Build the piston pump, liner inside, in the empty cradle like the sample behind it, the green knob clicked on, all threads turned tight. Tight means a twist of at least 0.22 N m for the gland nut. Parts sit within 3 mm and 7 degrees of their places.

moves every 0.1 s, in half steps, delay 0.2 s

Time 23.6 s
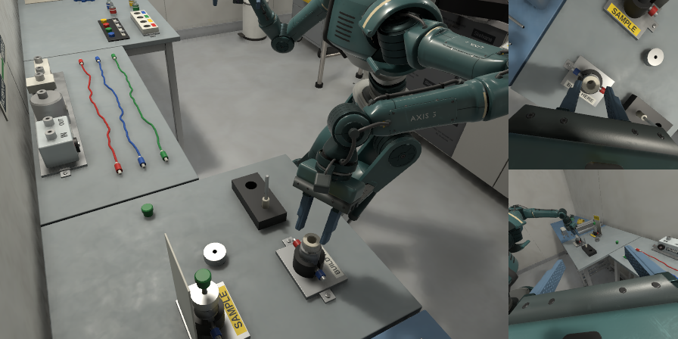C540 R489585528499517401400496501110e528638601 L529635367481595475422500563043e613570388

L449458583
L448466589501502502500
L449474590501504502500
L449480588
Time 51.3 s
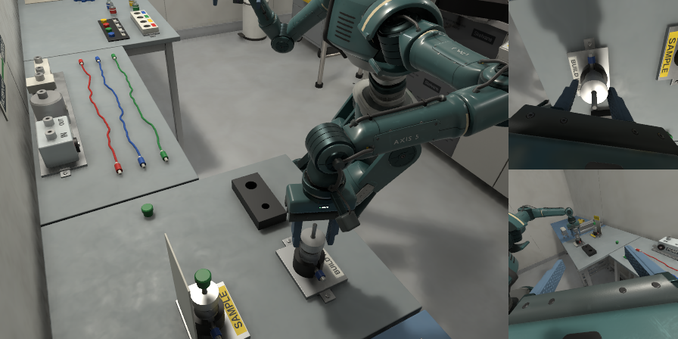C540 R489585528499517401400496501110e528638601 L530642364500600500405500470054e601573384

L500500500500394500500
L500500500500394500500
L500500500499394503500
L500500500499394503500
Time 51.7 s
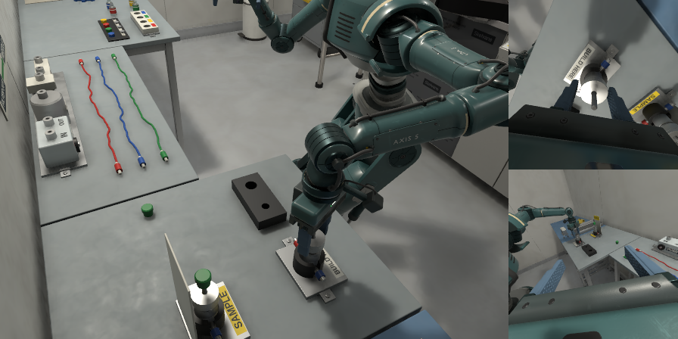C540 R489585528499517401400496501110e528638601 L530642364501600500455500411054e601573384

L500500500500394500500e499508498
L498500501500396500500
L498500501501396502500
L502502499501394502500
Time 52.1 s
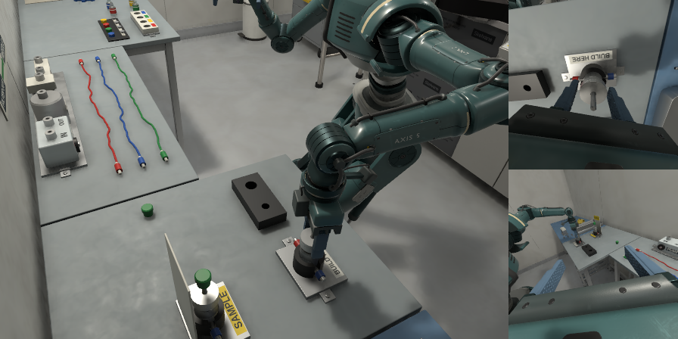C540 R489585528499517401400496501110e528638601 L530642364500600500532499405054e601573384

L502500499500394500500
L500500500500394500500
L500500500500394500500
L500500500501394502500
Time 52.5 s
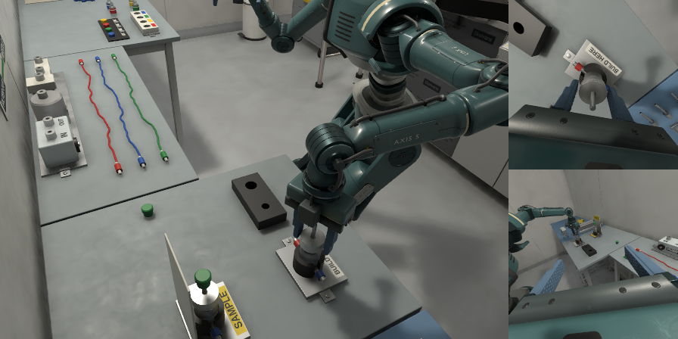C540 R489586528499517401400496501110e528638601 L530642364500600500590500456054e601572384

L500500500501394502500
L500500500500394500500
L500500500500394500500e500502500
L500500500500394500500
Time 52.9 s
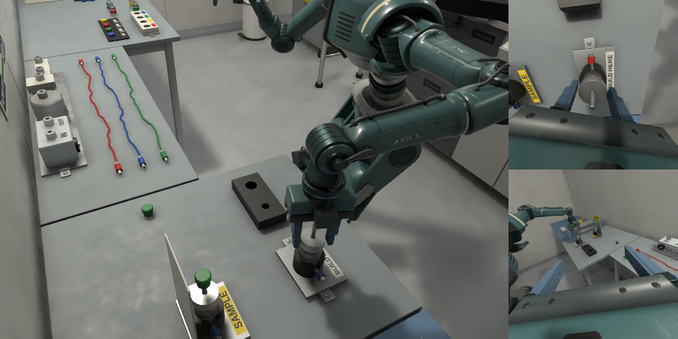C540 R489585528499517401400496501110e528638601 L530642364500600500594500533054e601572384

L500500500500396500500
L500500500500396500500
L500500500498394501500
L500500500498418501500
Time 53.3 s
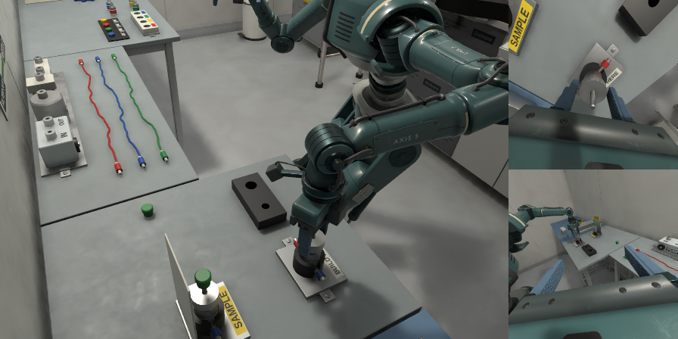C540 R489585528499517401400496501110e528638601 L530642364501600500544500590054e601572384

L500500500501460502500
hold
L500500500
hold
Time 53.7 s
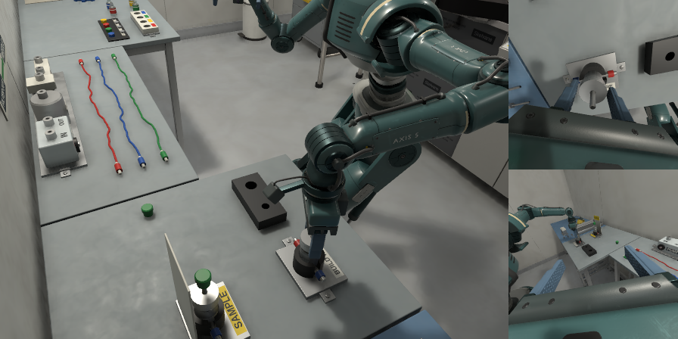C540 R489585528499517401400496501110e528638601 L530642364500600500497500600054e601571384

L500500500500500500484
L500500500e502508499
hold
hold
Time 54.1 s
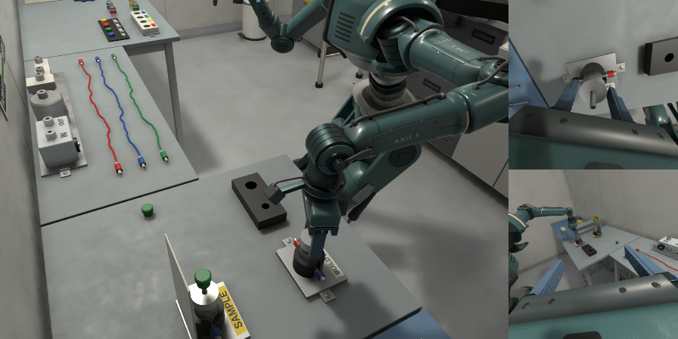C540 R489585528499517401400496501110e528638601 L530642364500600500497500600046e601572384

L500500500499524498500
L500500500499566498500
L500500500500596500490
L501500502500604500500
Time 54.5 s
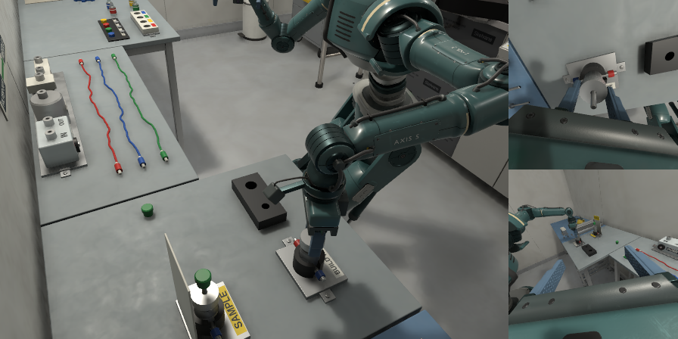C540 R489586528499517401400496501110e528638601 L530642364500600500511500599045e601572384

L501500502500606500500
L501500502500606500500
L501500502500606500500
L501500502501606497500
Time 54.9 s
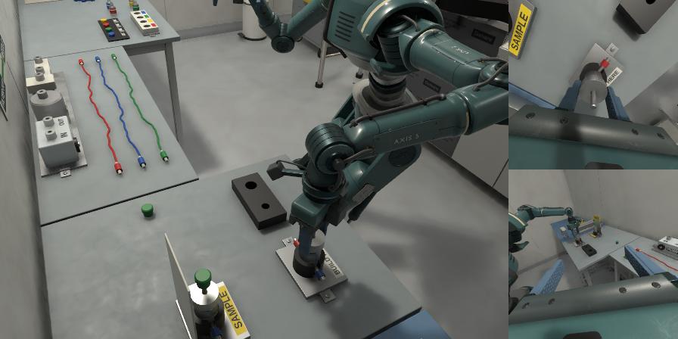C540 R489586528499517401400496501110e528638601 L530642364500600500577500563045e601572384

L501500502501606497500e499510498
L501500502501606497500
L501500502502606499500
L501500502502606499500
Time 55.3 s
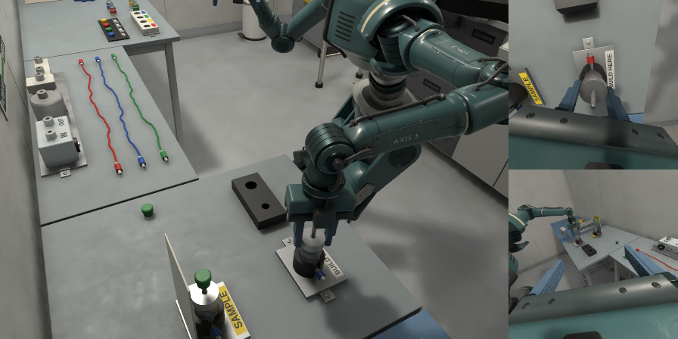C540 R489585528499517401400496501110e529637601 L530642364500600499599500490045e601573384

L501500502499606498500
L501500502499606498500
L501500502501606497500
L503500501501606497500
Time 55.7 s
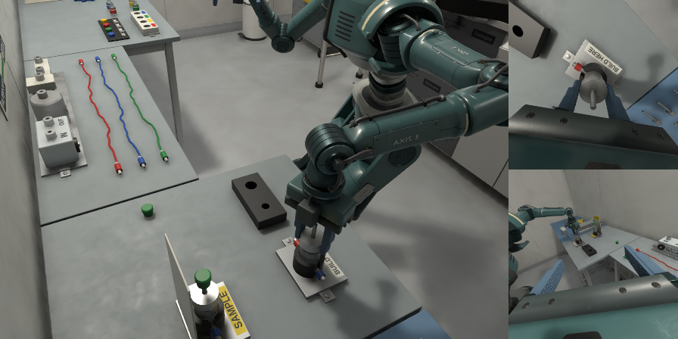C540 R489586528499517401400496501110e529637601 L530642364500600499562500422045e601573384

L503500501502606499500
L503500501500606500500e503504501
L503500501499606498500
L503500501499606498500
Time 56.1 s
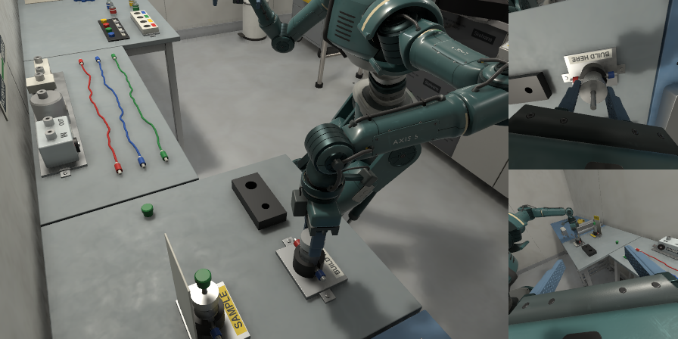C540 R489586528499517401400496501110e528638601 L530642364500600500488500401045e601573384

L502500499499606498500
L502500499499606498500
L502500499499604498500
L502500499499604498500
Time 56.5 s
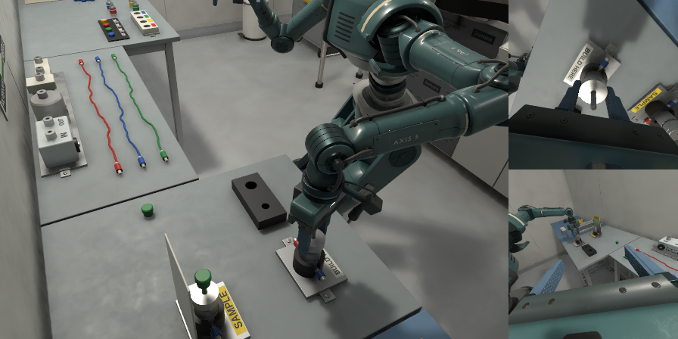C540 R489585528499517401400496501110e528638601 L530642364500600500421500439045e601573384

L502500499499606498500e502508499
L502500499499606498500
L502500499500606500500
L500500500500606500500
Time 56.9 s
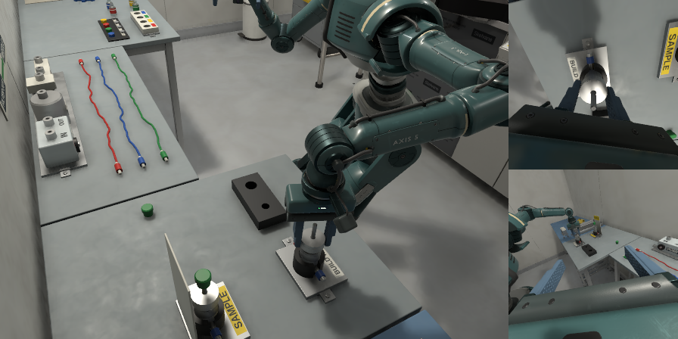C540 R489585528499517401400496501110e529637601 L530642364500600500401500513045e601574384

L500500500499606498500
L500500500499606498500
L500500500500582500500
L500500500500540500500
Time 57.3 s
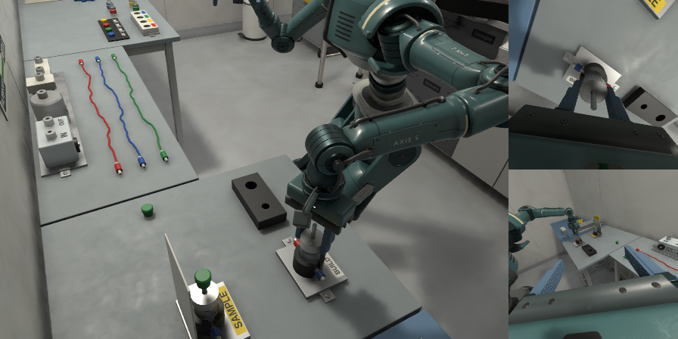C540 R489586528499517401400496501110e529638601 L530642364500600500439500580045e601573384

hold
hold
L500500500500500500510
L500500500500500500509
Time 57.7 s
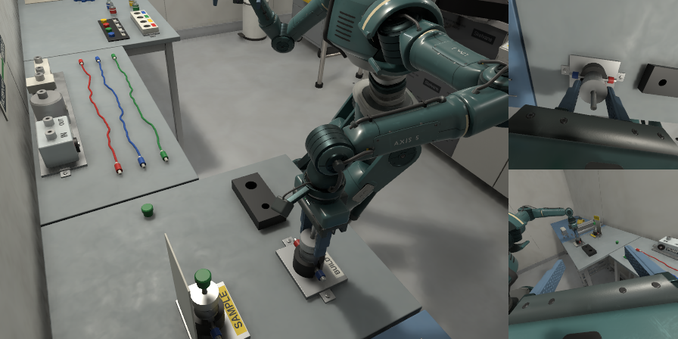C540 R489585528499517401400496501110e528638601 L530642364500600500463500593045e601573384

hold
hold
L500500500500494500500
L500500500500458500500
